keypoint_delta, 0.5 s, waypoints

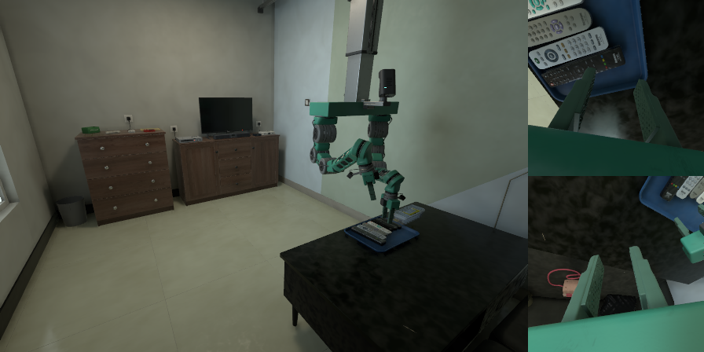R 513 444 1036, 30 95 -10, 33 0 94, 36. L 683 643 1191, 0 100 0, 1 0 -100, 52. Base. Camera 1279, 0 31 95, 100 0 0

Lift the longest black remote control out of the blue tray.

L496526494459500511538500488
